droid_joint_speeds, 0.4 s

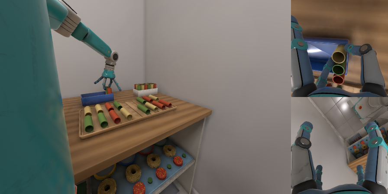R joints 147 53 -123 89 143 -82 -47, 451 -178 347, 0 0 -100, 0 100 0, 126, tips 0 -73 123, 72 0 123, 0 72 123, -72 0 123. L joints 90 92 -123 58 -67 70 17, 356 758 78, -16 19 -97, 76 65 0, 32, tips 0 23 123, 93 0 111, 0 -23 123, -96 0 109. Torso joints 333. Base. Head 50 17. Camera 138 72 218, 61 74 -30, 77 -64 0

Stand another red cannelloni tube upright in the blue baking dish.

[0.00, 0.00, 0.00, 0.00, 0.00, 0.00, 0.00, 0.00, 0.000, 0.000, 0.000, 0.000, 0.000, 0.000, 0.000, 0.000, 0.000, 0.000, 0.000, 0.000, 0.35, 0.15, 0.08, 0.11, -0.25, 0.34, 0.03, 0.74, 0.000, 0.000, 0.000, 0.000, 0.000, 0.000, 0.000, 0.000, 0.000, 0.000, 0.000, 0.000, 0.000, 0.000, 0.000, 0.000, 0.00, 0.00]
